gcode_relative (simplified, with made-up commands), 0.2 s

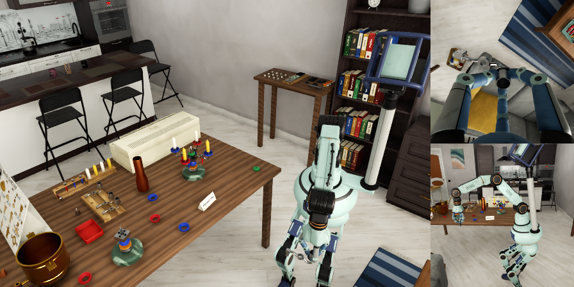R 544 100 283, 1 0 -100, 16 99 0, 20, tips 0 -16 146, 16 10 146, -15 9 146. Base. Camera 1349 234 1230, -72 -46 -52, -51 86 -6

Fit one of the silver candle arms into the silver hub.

G91 G1 X0.0 Y0.0 Z0.0 A0.0 B0.0 C0.0 S5.3
M100 (base) 64.5 -12.1 -6.1
